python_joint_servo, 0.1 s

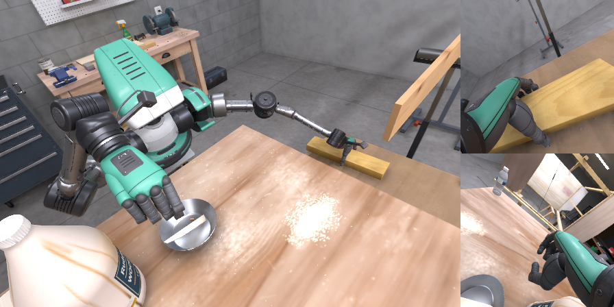R joints 130 26 -52 63 -121 97 -157, 660 -184 535, 21 1 -98, 97 8 21, 10, tips 18 29 107, 17 65 108, 6 44 74, -10 40 66, -21 39 59. L joints 103 53 -113 43 62 -68 107, 606 664 22, 11 12 -99, 18 -98 -10, 87, tips 7 16 120, 27 -84 124, 4 -86 121, -18 -88 120, -33 -114 95. Torso joints 115. Camera 943 -227 872, -62 42 -66, 65 74 -15
right.servo_j([2.261, 0.454, -0.909, 1.091, -2.104, 1.699, -2.743])
right.gripper.move(0.010)
right.move_thumb(0.018, 0.029, 0.107)
right.move_index(0.017, 0.065, 0.108)
right.move_middle(0.006, 0.044, 0.074)
right.move_ring(-0.010, 0.040, 0.066)
right.move_little(-0.021, 0.039, 0.059)
left.servo_j([1.801, 0.930, -1.973, 0.748, 1.086, -1.184, 1.864])
left.gripper.move(0.087)
left.move_thumb(0.007, 0.016, 0.120)
left.move_index(0.027, -0.084, 0.124)
left.move_middle(0.004, -0.086, 0.121)
left.move_ring(-0.018, -0.088, 0.120)
left.move_little(-0.033, -0.114, 0.095)
torso.move(0.115)

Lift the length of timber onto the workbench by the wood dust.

right.servo_j([2.260, 0.455, -0.909, 1.093, -2.103, 1.699, -2.743])
right.gripper.move(0.011)
right.move_index(0.017, 0.064, 0.108)
left.servo_j([1.810, 0.943, -1.969, 0.762, 1.086, -1.185, 1.853])
left.gripper.move(0.072)
left.move_thumb(0.000, -0.001, 0.124)
left.move_index(0.025, -0.073, 0.124)
left.move_middle(0.005, -0.075, 0.119)
left.move_ring(-0.016, -0.078, 0.119)
left.move_little(-0.034, -0.116, 0.093)
